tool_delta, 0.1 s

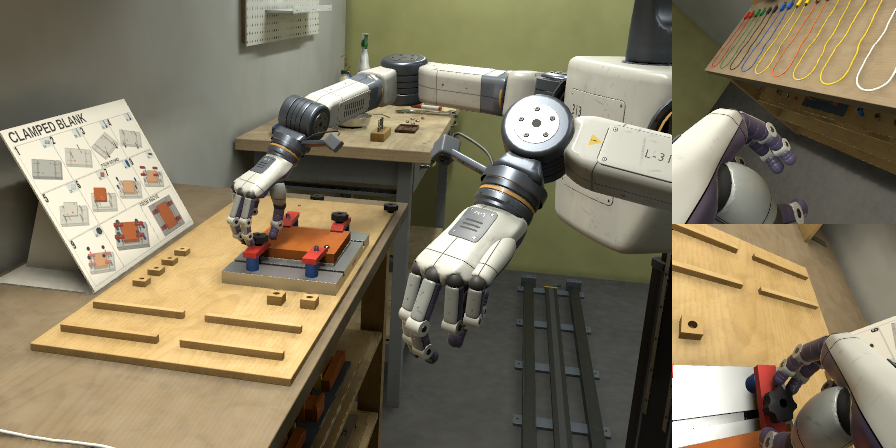R -121 409 1289, -2 100 -2, -74 -3 -68, 40, tips 15 19 124, 24 74 125, 6 74 125, -10 41 65, -22 39 59. L 112 327 704, -4 100 -1, 73 4 68, 32, tips 15 -23 124, 23 -70 126, 6 -70 125, -10 -40 66, -22 -39 59. Base. Camera 494, 1 29 96, 100 -3 0

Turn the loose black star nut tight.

R499502499499501463499t500499500i500500500m500500500r500499501l500500500 L500499500500500500499t500500500m500500500r500500500l500500499 B500500500
